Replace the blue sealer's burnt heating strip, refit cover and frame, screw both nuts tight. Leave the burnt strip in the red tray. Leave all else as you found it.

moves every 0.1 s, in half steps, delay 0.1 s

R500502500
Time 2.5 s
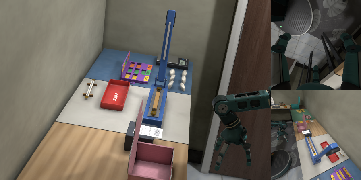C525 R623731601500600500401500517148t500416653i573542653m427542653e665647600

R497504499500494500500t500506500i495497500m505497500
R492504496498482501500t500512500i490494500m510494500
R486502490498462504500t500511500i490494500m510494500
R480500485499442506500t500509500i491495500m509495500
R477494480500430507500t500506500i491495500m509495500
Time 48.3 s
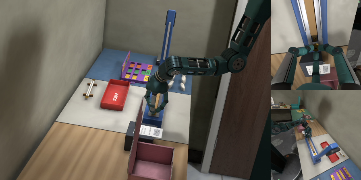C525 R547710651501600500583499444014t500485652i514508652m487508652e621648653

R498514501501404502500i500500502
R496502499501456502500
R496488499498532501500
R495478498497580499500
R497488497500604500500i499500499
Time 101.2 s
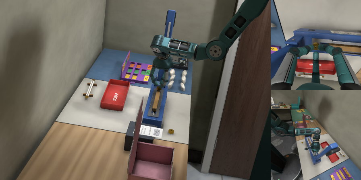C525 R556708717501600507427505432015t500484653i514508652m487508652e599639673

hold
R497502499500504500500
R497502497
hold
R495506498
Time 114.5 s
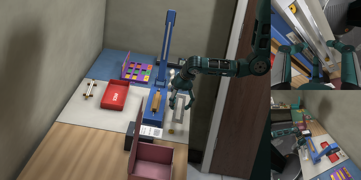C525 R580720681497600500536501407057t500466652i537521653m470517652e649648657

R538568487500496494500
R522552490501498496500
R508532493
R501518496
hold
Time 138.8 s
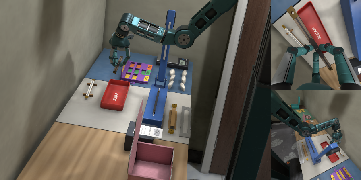C525 R502691724501600502538501407017t500483651i516509652m486508651e573642696

R500550500e500542500
R500542500e500540500
R500538500e500540500
R500540500e500540500
R500538498e500540500
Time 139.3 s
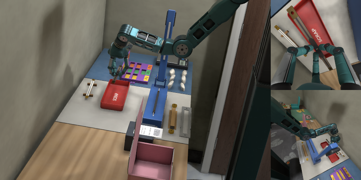C525 R502704724501600502538501407017t500483651i516509652m486508651e573653696

R500538498e500540500
R500540500e500540500
R500542500e500540500
R500540500e500540500
R500538500e500540500
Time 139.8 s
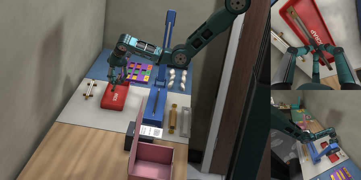C525 R502716723501600502538501407017t500483651i516509652m486508651e573664696

R500538500e500540500
R500540500e500540500
R500538500e500540500
R500536500e500540500
R500530500e500540500
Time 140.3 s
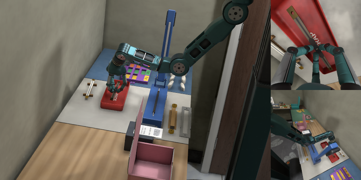C525 R502726724501600502538501407017t500483651i516509652m486508651e573675696

R500520500e500532500
R500508500e500516500
hold
hold
hold
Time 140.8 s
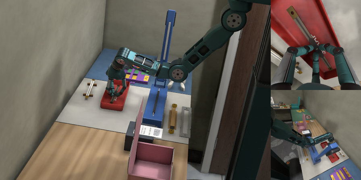C525 R502730724501600502538501407017t500483651i516509652m486508651e573679696

hold
R500506500
R500510500
R500508500
R500506500
hold
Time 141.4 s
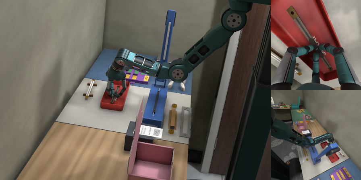C525 R502731724501600502538501407017t500483651i516509652m486508651e573679696

hold
R500502500t500502499i494496497m503498498
R500500500t500497500i499499499m498501500
Rt500492501i505503500m493504501
R500496500t500490501i507504500m491505501
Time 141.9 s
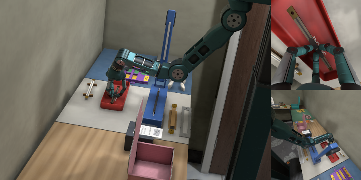C525 R502731724501600502538501407022t500480651i517510652m484509651e573679696

R500486498t500491501i507504500m492505501
R500480498t500496501m496503501
R500480500i502501500
R500480500t500501500
R498472502
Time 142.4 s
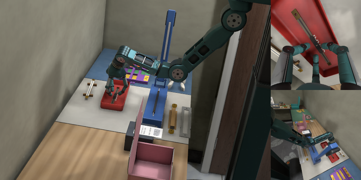C525 R502727723501600502538501407038t500473653i524514652m477514653e573679696

R494460502
R480444508
R464432514498498500500
R450424518498496500500
R442418522500496500500
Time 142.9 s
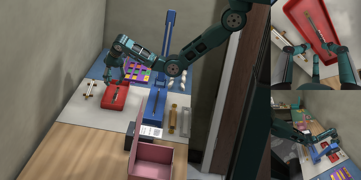C525 R494711726500600501539501408037t500473652i524514652m477514653e563672699

R440414524500496500500
R440412524498496500500
R440414522498496500500
R440416522500496500500
R442418522500496502500
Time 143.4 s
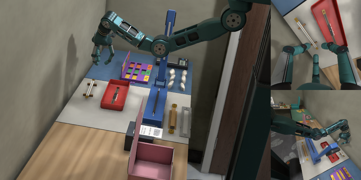C525 R478687732501600500543500410037t500473652i524514652m477514653e546649704

R446422522
R460442516500498502500
R476464508500498500500
R490486502
R496496500
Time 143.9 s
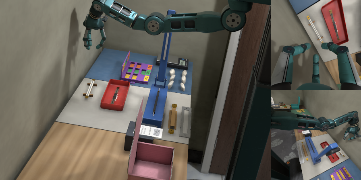C525 R469673736501600500544499410037t500473652i524514652m477514653e539629706

hold
hold
hold
R500506500
R500516500e500518502
R500526500e502530500
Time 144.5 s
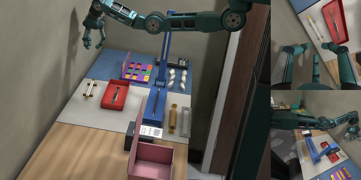C525 R468675736500600500544500410037t500473652i524514652m477514653e539630706

R500536500e500540500
R500544500e502544500
R500554500e502550500
R500552500e502548500
R500546500e500546500
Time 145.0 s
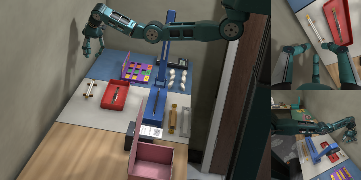C525 R468688736501600500544500410037t500473652i524514652m477514653e539642706

R500544500e500544500
R500544500e500544500
R500544500e500544500
R500544500e500546500
R500544500e500546500
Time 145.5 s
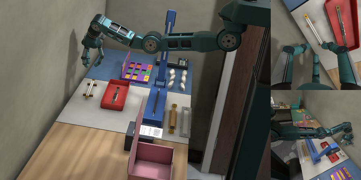C525 R468701736501600500544500410037t500473652i524514652m477514653e539655706

R500542500e500546500
R500544500e500546500
R500544500e500546500
R500544500e500544500
R500546500e500546500
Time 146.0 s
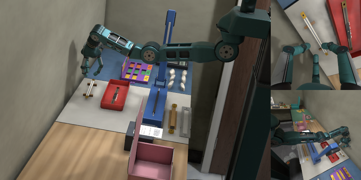C525 R468713736501600500544500410037t500473652i524514652m477514653e539667706

R500546498e500546500
R500542498e500544500
R500534500e500540500
R500524500e500532502
R500512500
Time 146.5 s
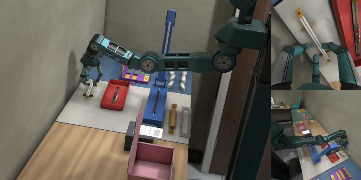C525 R468723736501600500544500410037t500473652i524514652m477514653e539678706

hold
hold
hold
hold
R502508500
R504516502
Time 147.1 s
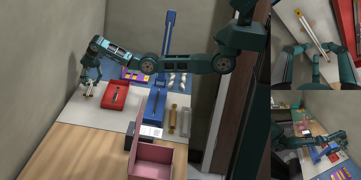C525 R468724736501600500544500410037t500473652i524514652m477514653e539679706

R504528502
R504532502
R504528500
R500518500
hold
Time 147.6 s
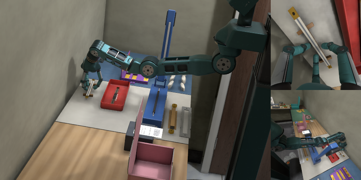C525 R469731736501600500544500410037t500473652i524514652m477514653e540683706

R500502500
hold
hold
hold
Rt500505500i496498501m505497500
Rt500511500i491495501m510494500
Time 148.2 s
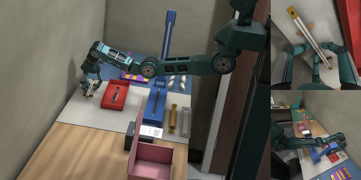C525 R469731736501600500544500410036t500474652i523513652m477513653e540683706

Rt500512500i490494500m511494500
Rt500502500i497499499m503498499
Rt500504498i494496497m506496497
Rt500504497i492495496m506496496
R500498500t500505498m507496497
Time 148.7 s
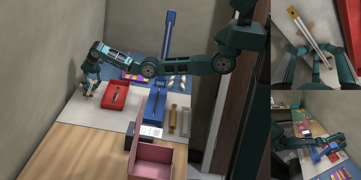C525 R469731736501600500544500410017t500484652i517510652m486508652e540683706

R500494500
R500488500
R500484500
R500484500
hold
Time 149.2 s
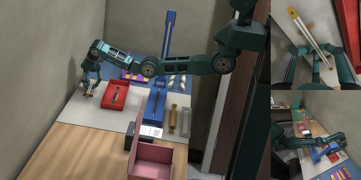C525 R469728736501600500544500410016t500485651i517510653m488507651e540682707

hold
hold
hold
R500494500
R500486500e502490500
R500478500e504482500
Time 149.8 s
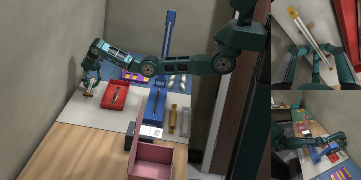C525 R469726736501600500544500410016t500485651i517510653m488507651e540681707

R502474500e502476500
R502468498e502472500
R500462500e500466500
R498460500e500464500
R500466500e502468500
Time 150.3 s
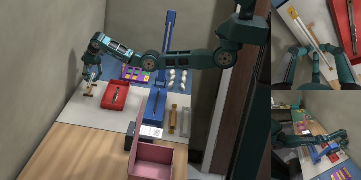C525 R469717736500600500544500410016t500485651i517510653m488507651e540673707

R500468500e502468500
R500468500e502468500
R500466500e502468500
R500468500e502468500
R500468500e502468500
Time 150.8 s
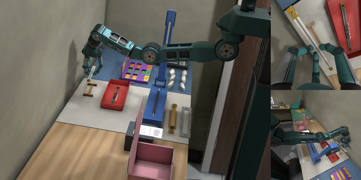C525 R469708736501600500544500410016t500485651i517510653m488507651e540664707

R500468500e502468500
R500466500e502468500
R500468500e502470500
R500470500e502472500
R500472500e502472500
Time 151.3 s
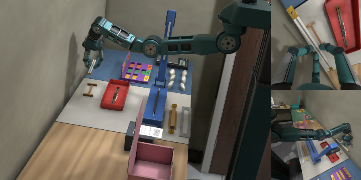C525 R469699736501600500544500410016t500485651i517510653m488507651e540655707

R500470500e502470500
R500470498e502470500
R500470498e502470500
R500468500e502470500
R500470500e502472500
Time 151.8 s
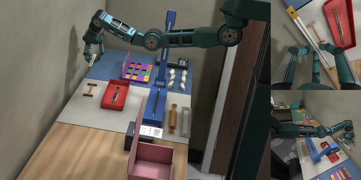C525 R469691736501600500544500410016t500485651i517510653m488507651e540647707

R500472500e502472500
R500470500e502470500
R500468500e502470500
R500472500e502472500
R500472500e502472500
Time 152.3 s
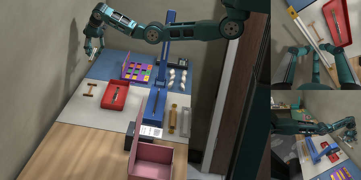C525 R469683736500600500544500410016t500485651i517510653m488507651e540639707

R500470500e502470500
R500468500e502470500
R500472500e502472500
R500472500e502472500
R500470500e502470500
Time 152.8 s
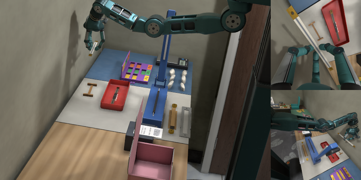C525 R469675736501600500544500410016t500485651i517510653m488507651e540631707

R500470500e502470500
R500470500e502470500
R500470500e502470500
R500470500e502470500
R500470498e502470500
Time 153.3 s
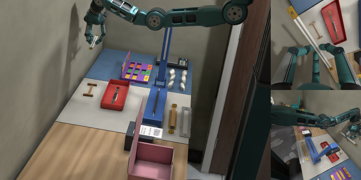C525 R469667736501600500544500410016t500485651i517510653m488507651e540623707

R500468498e502470500
R500468500e502470500
R500468500e502470502
R500470500e502470500
R500470500e502470500
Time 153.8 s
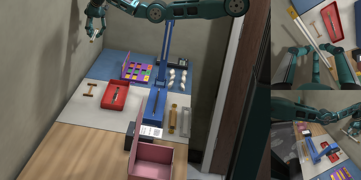C525 R469658736500600500544500410016t500485651i517510653m488507651e540614707

R500468500e502470500
R500470500e502472500
R500472500e502472500
R500472500e504472500
R500470500e502470500
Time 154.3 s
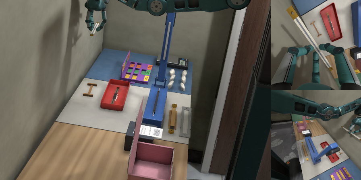C525 R469650736500600500544500410016t500485651i517510653m488507651e540606707

R500470500e502470500
R500468500e502470500
R500472500e502472500
R500472500e504472500
R500468500e502468500
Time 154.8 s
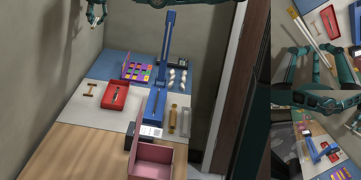C525 R469642736501600500544500410016t500485651i517510653m488507651e540598707

R500466500e502468500
R500470498e502470500
R500474498e504472498
R500478500e504472500
R500484500e504480500
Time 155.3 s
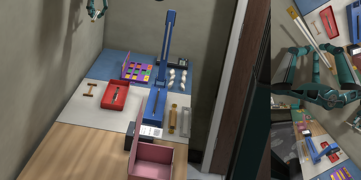C525 R469634736500600500545500410016t500485651i517510653m488507651e540589706

R500492500e504490500
Re502496498
R500498500
hold
hold
B497500500
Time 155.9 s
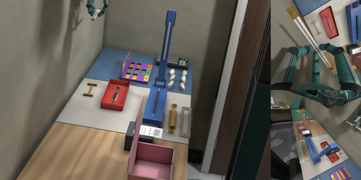C525 R469634736501600500544500410016t500485651i517510653m488507651e540588706

B486500500
B470500500
R510492498500500502500 B456500500
B450500501
B451500501
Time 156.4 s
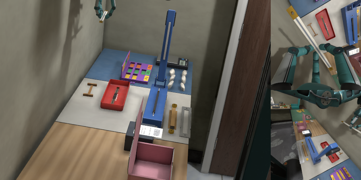C525 R486634734501600500544499410016t500485651i517510653m488507651e557588704

B458500501
B471500501
hold
hold
hold
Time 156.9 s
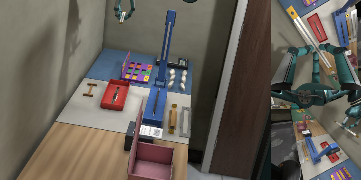C525 R499633731500600500545500411016t500485651i517510653m488507651e570589701

hold
hold
hold
hold
hold
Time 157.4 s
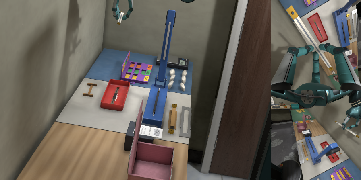C525 R499633731500600500544500410016t500485651i517510653m488507651e570588701

hold
hold
R510510492
R522524482
R536548468500502500500
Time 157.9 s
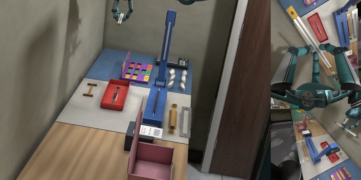C525 R500636730500600500544500410016t500485651i517510653m488507651e571594700

R548568456500504498500
R552582450
R554586448500502498500
R558586448500504498500
R560584448500504498500
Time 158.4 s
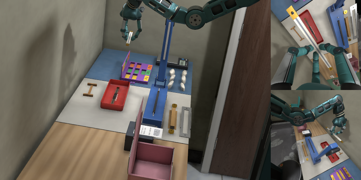C525 R515658716501600500542500409016t500485651i517510653m488507651e584619692

R558584448
R558584448500502498500
R556584448500504498500
R556586448500504498500
R556586448500504498500
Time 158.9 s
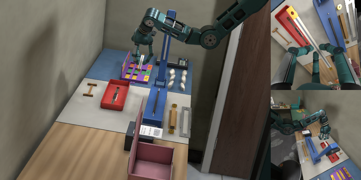C525 R531681702502600500539500408016t500485651i517510653m488507651e602635684

R556584448
R558582448500502498500
R556582450500502498500
R546576458500504498500
R534566468
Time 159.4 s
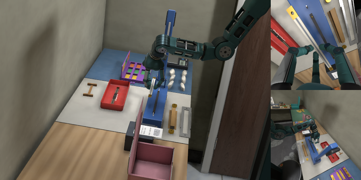C525 R546704689504600501536499407016t500485651i517510653m488507651e615643679

R518544482
R508524494
R502510498
hold
hold
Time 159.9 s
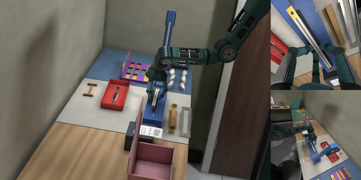C525 R549711686504600501536499407016t500485651i517510653m488507651e617643679

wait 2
R504500496
R510502492
R508504494500500498500
R504504498
R500506500
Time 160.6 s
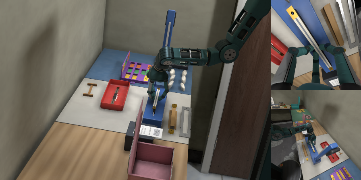C525 R550711685504600501536499407016t500485651i517510653m488507651e618643678

R500512500
R500512500
R500510500
R500506500
hold
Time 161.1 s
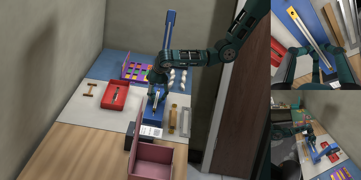C525 R550714685505600501536499407016t500485651i517510653m488507651e617643678

hold
R500498500m504498498
Rt500499500i496498498m500500499
R500496500t500492501i502501499m493504501
R500494500t500488501i507504500m489506501
R500486500t500489501i507504500m489506501
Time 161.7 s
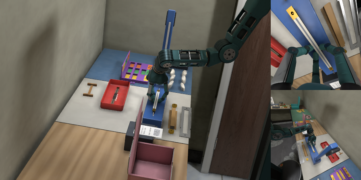C525 R550713685505600501536499407022t500480652i518510652m485509651e618643678

R500480500
R500480500t500498500
R504482500
R516478498498500502500
R532478494498500504500
